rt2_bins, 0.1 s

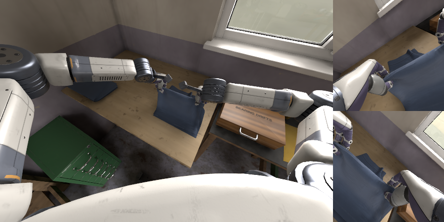R 480 -224 132, 5 6 -100, 90 -45 2, 3, tips 16 42 122, 20 61 125, 4 60 125, -13 55 122, -28 56 109. L 596 -62 131, -2 -8 -100, -83 55 -3, 3, tips 16 -41 122, 16 -60 125, 4 -58 124, -12 -54 121, -28 -56 109. Base. Head -9 54. Camera 122 -11 589, 58 -9 -81, -15 -99 0

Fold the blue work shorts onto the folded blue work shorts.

0 128 128 132 128 128 128 255 128 128 128 128 128 128 128 128 128 128 128 128 128 128 128 128 127 132 128 128 128 255 128 128 128 128 128 128 128 128 128 128 128 128 128 128 128 128 128 128 128 128
